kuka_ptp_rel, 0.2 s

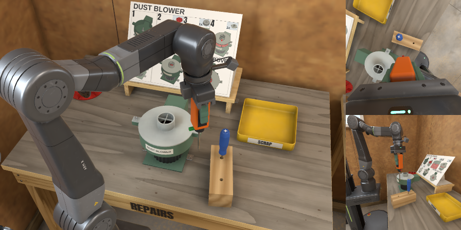R joints 25 7 88 -2 81 32, 365 -223 311, 5 -7 -100, -84 -55 0, 42. Torso joints 437. Base. Camera -324 -365 997, 68 22 -70, 28 -96 -3

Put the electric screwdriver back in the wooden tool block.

PTP_REL {A1 5.94, A2 2.10, A3 0.03, A4 0.24, A5 -2.06, A6 2.09}
GRIP(31.6)
